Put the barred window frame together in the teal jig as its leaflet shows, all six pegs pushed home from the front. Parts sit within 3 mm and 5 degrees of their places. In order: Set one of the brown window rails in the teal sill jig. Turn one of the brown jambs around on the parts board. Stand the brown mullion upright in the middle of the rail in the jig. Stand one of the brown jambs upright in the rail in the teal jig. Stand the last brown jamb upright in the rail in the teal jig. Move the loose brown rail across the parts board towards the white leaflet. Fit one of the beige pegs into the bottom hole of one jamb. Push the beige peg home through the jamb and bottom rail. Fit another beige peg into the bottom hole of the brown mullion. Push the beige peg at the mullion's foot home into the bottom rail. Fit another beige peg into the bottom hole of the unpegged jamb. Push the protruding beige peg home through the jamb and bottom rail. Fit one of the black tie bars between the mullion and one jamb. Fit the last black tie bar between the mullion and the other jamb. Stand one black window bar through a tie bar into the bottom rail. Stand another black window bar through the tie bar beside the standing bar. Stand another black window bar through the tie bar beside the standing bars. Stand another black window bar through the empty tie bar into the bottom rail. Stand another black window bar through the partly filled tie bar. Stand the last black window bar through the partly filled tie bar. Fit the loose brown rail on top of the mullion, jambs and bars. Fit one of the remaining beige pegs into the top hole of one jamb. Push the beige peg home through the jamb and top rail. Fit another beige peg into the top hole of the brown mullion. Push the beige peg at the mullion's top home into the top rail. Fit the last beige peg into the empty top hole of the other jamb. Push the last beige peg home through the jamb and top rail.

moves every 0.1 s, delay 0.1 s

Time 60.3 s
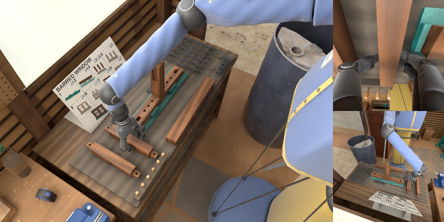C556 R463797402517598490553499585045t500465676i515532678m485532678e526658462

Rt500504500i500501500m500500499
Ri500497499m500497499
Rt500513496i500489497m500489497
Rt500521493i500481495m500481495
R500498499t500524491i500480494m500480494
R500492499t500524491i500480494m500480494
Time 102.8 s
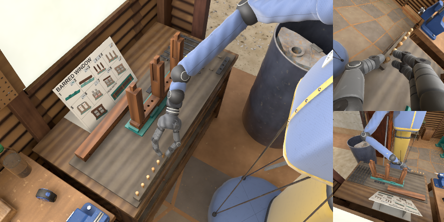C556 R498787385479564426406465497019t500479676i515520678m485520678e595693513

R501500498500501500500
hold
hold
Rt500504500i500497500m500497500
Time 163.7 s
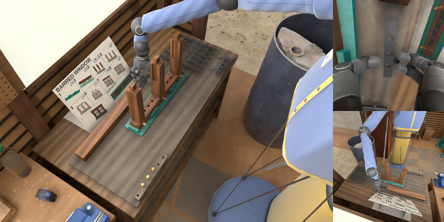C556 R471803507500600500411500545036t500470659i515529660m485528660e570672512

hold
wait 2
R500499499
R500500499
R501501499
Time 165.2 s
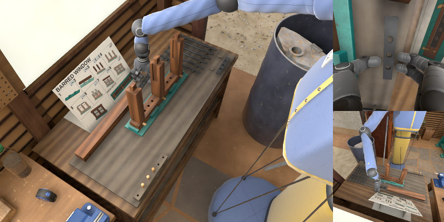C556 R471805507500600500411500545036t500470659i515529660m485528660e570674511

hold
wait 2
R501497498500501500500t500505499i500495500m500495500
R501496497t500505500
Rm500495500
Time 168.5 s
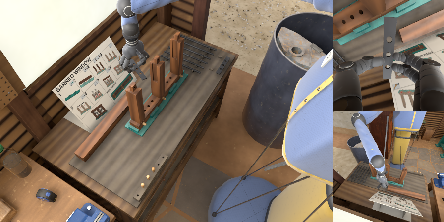C556 R460764497499600503418501443018t500478659i515519660m485519660e561645517

R492466487501471498500e480463492
R493466486501471498500e482464492
R494466487500470498500e487468493
R496467484500470498500e485463491
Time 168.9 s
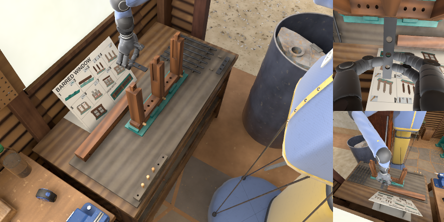C556 R456750492500600504452504413018t500478659i515519660m485519660e555628516

R498467483500471498500e483450488
R502468480500470498500e488457490
R505469479500470498500e494471494
R510473476499471498500e497477496
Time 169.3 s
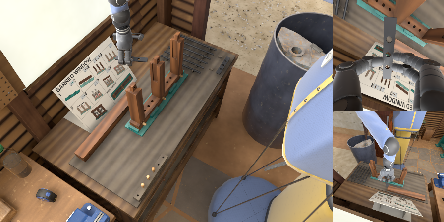C556 R455737485500600505496505400018t500478659i515519660m485519660e550609513

R513474475499471498500
R516473472499470499500
R521476468499470499500
R525478466498471498500
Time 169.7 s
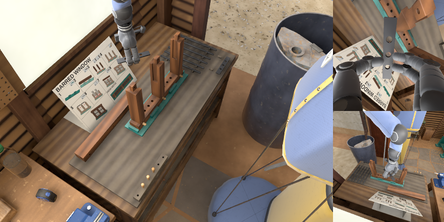C556 R461726474500600504541504409018t500478659i515519660m485519660e551598513

R528480465498472498500e504483501
R528483466498474499500e505485502
R526487470498478499500e505488502
R520495479499485499500
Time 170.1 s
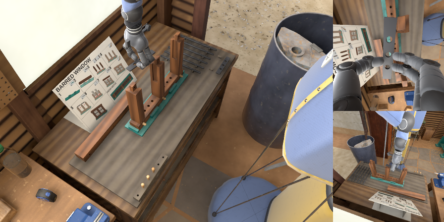C556 R472718459500600502575502434018t500478659i515519660m485519660e554590514

R512502487499491499500
R505503493
hold
hold
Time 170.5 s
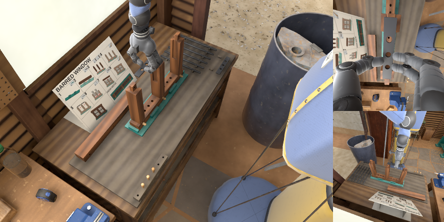C556 R478718453500600501585500447018t500478659i515519660m485519660e554588515

hold
hold
hold
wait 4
R501499498
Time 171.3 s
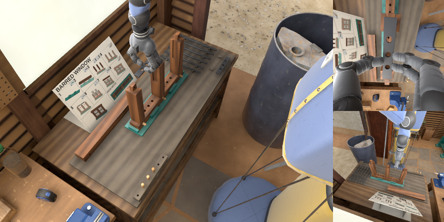C556 R478718453500600500585500447018t500478659i515519660m485519660e554589515

hold
hold
hold
R497500492501500501500
R495503486502500502500
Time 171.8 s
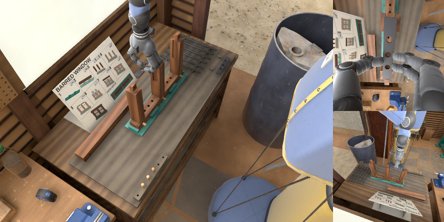C556 R478718453500600500585500447018t500478659i515519660m485519660e554589515

R496506488
R499509492501500501500
R500512497
R501514499
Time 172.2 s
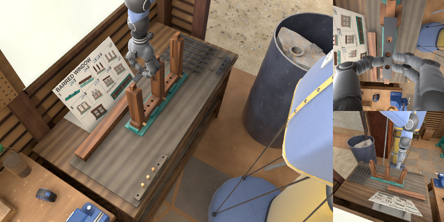C556 R476721449498600502585502447018t500478659i515519660m485519660e551591512

R501513499
R501511498
R500505498
R500500499
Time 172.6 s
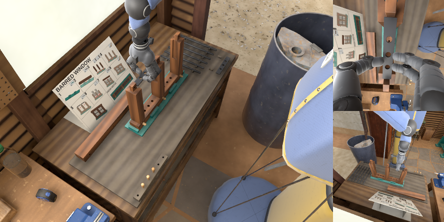C556 R476728449498600502585503447018t500478659i515519660m485519660e550595512

hold
hold
hold
hold
R500498498500500499500
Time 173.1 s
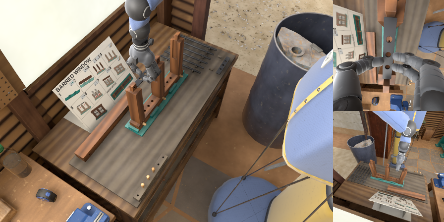C556 R476728449498600502585503447018t500478659i515519660m485519660e550596512

R500498498499500498500
R501499499499500498500
R501499499499500498500
R501498499499500498500t500513492m500491497
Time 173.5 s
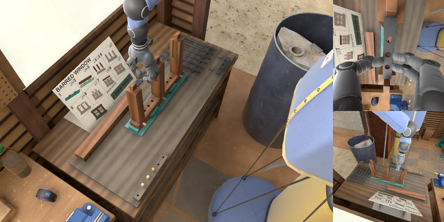C556 R476729449501600501585500447018t500478659i515519660m485519660e550596511

R500498499499499498500
R500498498499499498500
R500498498499500499500
R501498499499501499500
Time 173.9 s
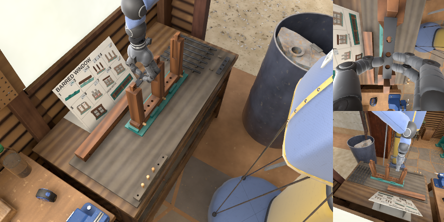C556 R476729449504600499585496448018t500478659i515519661m485519661e549596511

R501499499499500498500
R501499499499500498500
R500500499499500499500e498500498
R500501499
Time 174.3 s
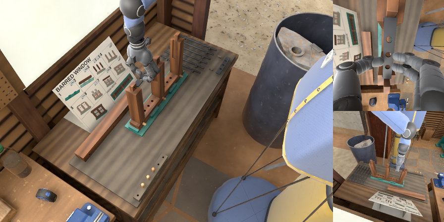C556 R476729449506600497585493447018t500478659i515519661m485519661e549597511

R500501498
R501502498
R501502499
R501503499
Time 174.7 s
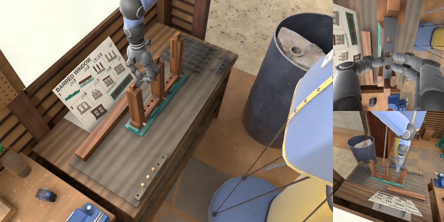C556 R476730449506600497585493447018t500478659i515519661m485519661e549597510

hold
hold
hold
R500509498
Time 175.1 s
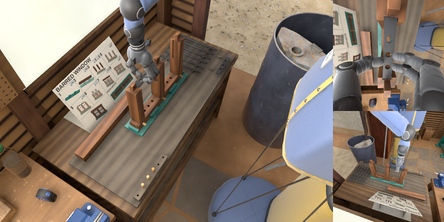C556 R476731449506600497585493447018t500478659i515519661m485519661e548598510

R500521498
R501529498
R500531499
R501533499
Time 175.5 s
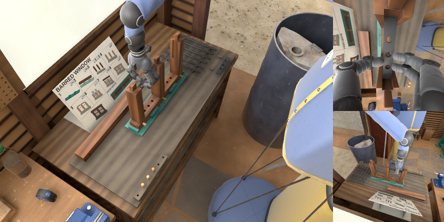C556 R476742449506600497585493447018t500478659i515519661m485519661e547603510

R501531499e494520495
R501527499
R501521498
R501516499
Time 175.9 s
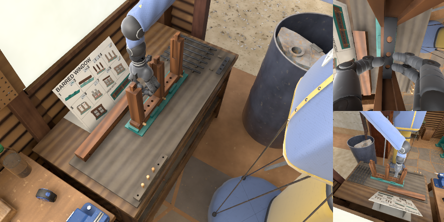C556 R476755449506600497585493447018t500478659i515519661m485519661e545612507

R500509499
hold
R501499498
Rt500512493i500488493m500490495
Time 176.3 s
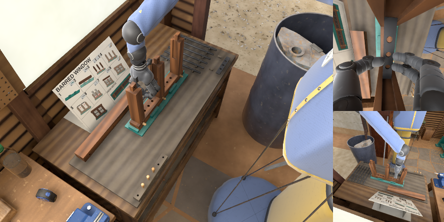C556 R476759450506600497585493447018t500478659i515519661m485519661e544616507

hold
R500498499t500509495i500491495m500492496
Rt500503499i500497499m500497499
Rt500499500i500501500m500501500
Rt500498500i500503500m500503500
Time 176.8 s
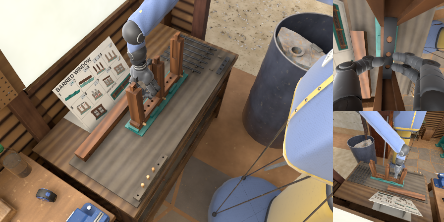C556 R476759450506600497585493447018t500478659i515519661m485519661e544616507

Rt500496500i500504500m500504500
Rt500491500i500509500m500509500
Rt500493499m500508499
Ri500505499
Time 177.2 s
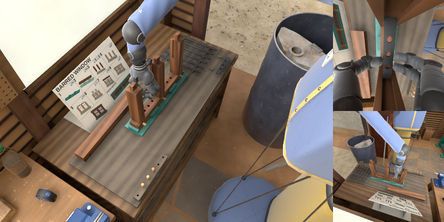C556 R476759450506600497585493447027t500474659i515523661m485523661e544616507

hold
hold
R501497498t500501501
R501488498
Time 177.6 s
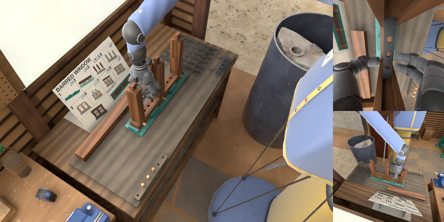C556 R476759450506600497585493447037t500469658i515528660m485529660e544616507

R500475499
R501459499
R502447499e505467504
R500438499
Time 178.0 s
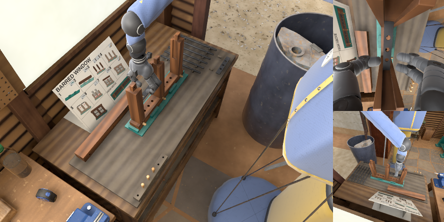C556 R476746449505600497585494447036t500470659i515528660m485529660e546610509

R501434499
R506435501
R515443505e518468512
R533466515500500500500e531479524
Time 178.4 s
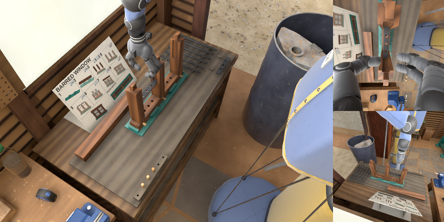C556 R477719450505600497585494447036t500470659i515528660m485529660e551593512

R550490526500499501500e544494536
R558504532499499501500e551505540
R558508533499500501500e554505538
R555513533500500501500
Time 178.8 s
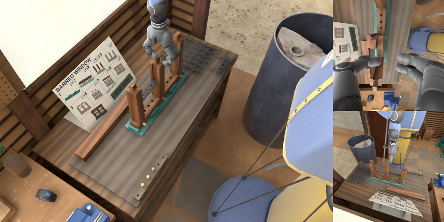C556 R498715462502600496585496448036t500470659i515528660m485529660e570587527

R552516533
R550519534500500500500
R548522535e553515525
R547526537501501500500e551515521
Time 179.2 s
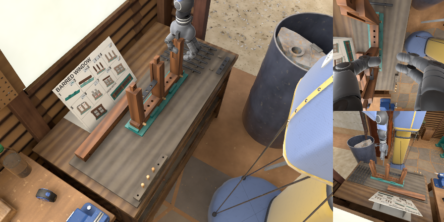C556 R521723478501600496585497448036t500470659i515528660m485529660e593592541

R543528537e551517519
R543531537e550519516
R541531537501501500500
R541532536
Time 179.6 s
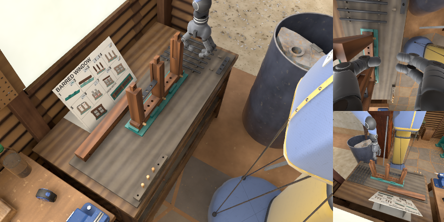C556 R540736495501600497585498447036t500470659i515528660m485529660e616599549

R542533535501501500500
R542534534e547518506
R542535533e545515504
R541535532502500501500e542515503
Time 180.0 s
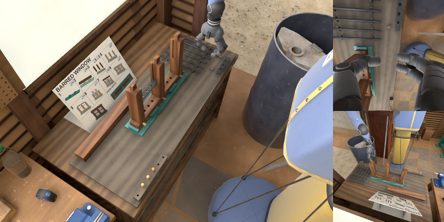C556 R558752511501600497584498446036t500470659i515528660m485529660e637607553

R541536532
R541537531
R540537528501499500500
R532538522e517512499
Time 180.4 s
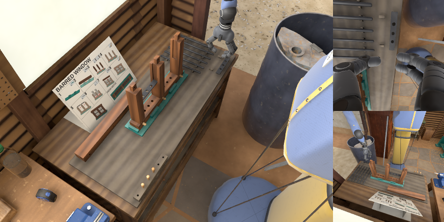C556 R576769525501600499585499447036t500470659i515528660m485529660e654614553

R522536515e505513499
R511529507501500501500e500515499
R505521501e500515499
R502510499e500510499
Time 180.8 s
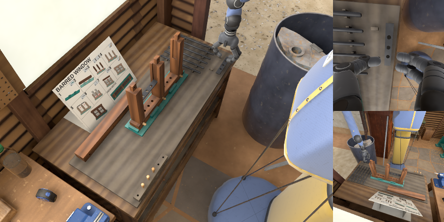C556 R585784532501600500585499447036t500470659i515528660m485529660e658619553

R501501499
hold
hold
hold
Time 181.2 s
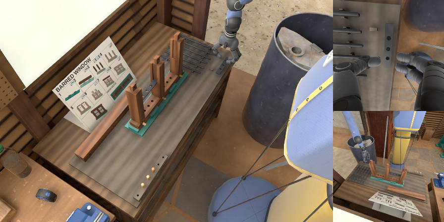C556 R585786532500600500585500447036t500470659i515528660m485529660e658622553

hold
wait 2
R500507499e497510499
R499517499e496516499
R500525499e495523498
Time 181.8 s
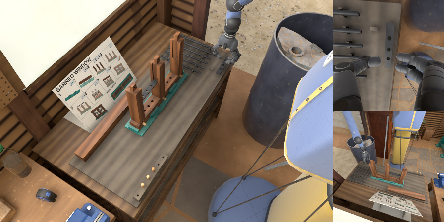C556 R585788532500600500585500447036t500470659i515528660m485529660e658623553

R500527499e494522498
R500523499
R500515499
R500507498
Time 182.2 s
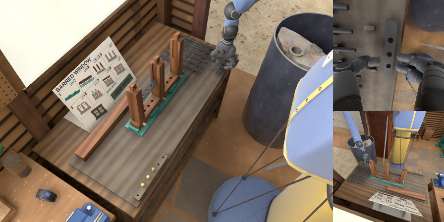C556 R584799532500600500585500447036t500470659i515528660m485529660e655631552

R501501498
hold
hold
hold
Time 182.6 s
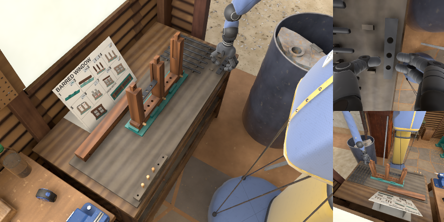C556 R585801532500600500585500447036t500470659i515528660m485529660e654632552

hold
hold
R500498499
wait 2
Rt500504500i500496500m500496500
Rt500505500i500495500m500495500
Ri500495500m500495500
Rt500503500i500495500m500495500
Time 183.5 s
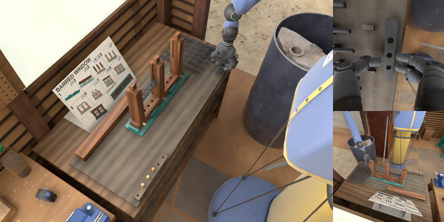C556 R584801532500600500585500447030t500473659i515525660m485526660e654632552

Rt500502500i500495500m500495500
Rt500503499i500495500m500495500
Rt500503499i500501500m500495500
Rt500504500i500501500m500495500
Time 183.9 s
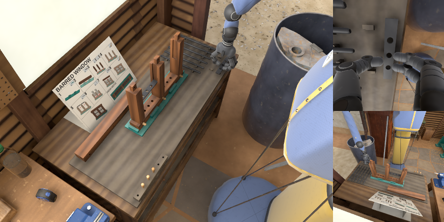C556 R585801532500600500585500447021t500477659i515520660m485520660e654632552

Rt500499500i500499500m500499500
Rt500503498i500495499m500496498
Rt500507495i500492497m500493496
Rt500511494i500490496m500490495
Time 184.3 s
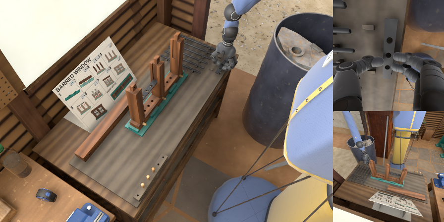C556 R585801532500600500585500447019t500478659i515519660m485519661e654632552

hold
Rt500512494i500489496m500489495
Ri500489495
Rt500513493
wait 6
R500492499
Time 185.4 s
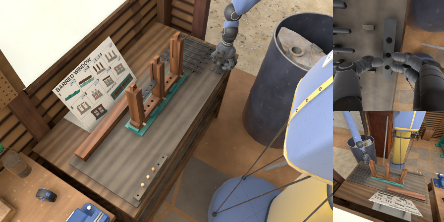C556 R584801532500600500585500447018t500478659i515518660m485518661e654632552

R499483499
R496472497
R490465492
R478461485
